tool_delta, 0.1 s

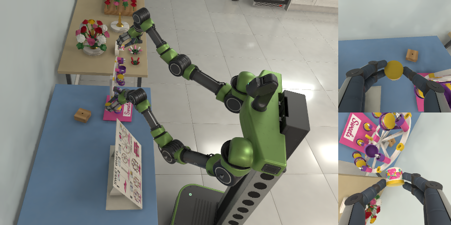R -154 1019 1477, -64 75 -14, -56 -59 -58, 32, tips 0 -25 145, 12 24 147, -12 24 147. L -192 1215 1155, -74 67 -1, 5 7 100, 31, tips 0 24 145, 12 -24 146, -12 -25 146. Base. Camera 1495, 9 73 68, 99 -13 0

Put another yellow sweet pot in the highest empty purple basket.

R496493498503498474485t500509498i500493498m500492498 L500500499500500500485t500489497i500510497m500512497 B500500500
